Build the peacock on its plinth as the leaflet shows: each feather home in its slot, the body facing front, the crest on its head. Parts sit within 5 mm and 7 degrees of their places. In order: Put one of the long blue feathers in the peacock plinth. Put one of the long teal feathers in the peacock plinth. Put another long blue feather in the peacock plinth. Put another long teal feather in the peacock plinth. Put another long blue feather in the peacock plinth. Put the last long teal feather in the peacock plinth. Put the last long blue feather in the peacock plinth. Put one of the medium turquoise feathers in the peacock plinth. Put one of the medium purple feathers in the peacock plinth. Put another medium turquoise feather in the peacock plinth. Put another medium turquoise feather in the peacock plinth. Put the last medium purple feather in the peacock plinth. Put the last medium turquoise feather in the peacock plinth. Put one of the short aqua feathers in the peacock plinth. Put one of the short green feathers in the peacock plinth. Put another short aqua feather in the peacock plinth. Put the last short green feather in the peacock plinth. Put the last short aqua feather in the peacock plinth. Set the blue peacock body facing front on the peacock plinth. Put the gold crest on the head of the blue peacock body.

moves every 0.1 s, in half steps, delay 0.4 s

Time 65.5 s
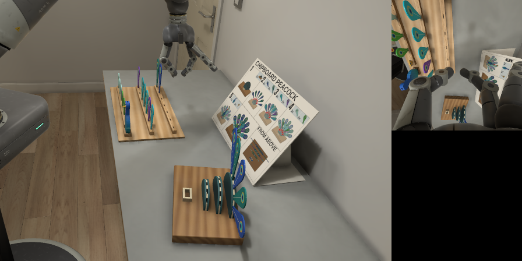C532 R497618548510599502598490519013t500481676i530623659m500518678r470625656e434521471

R461504593512496501500
R460506596512496501500
R462506595510496502500
R467504592510496502500
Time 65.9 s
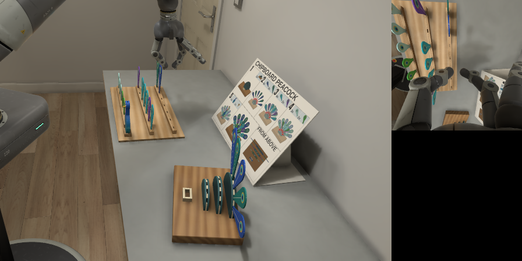C532 R488620569509599510597489522013t500481676i530623659m500518678r470625657e432528480

R475506581
R483508566506498499500
R490510546
R496510527i500503497
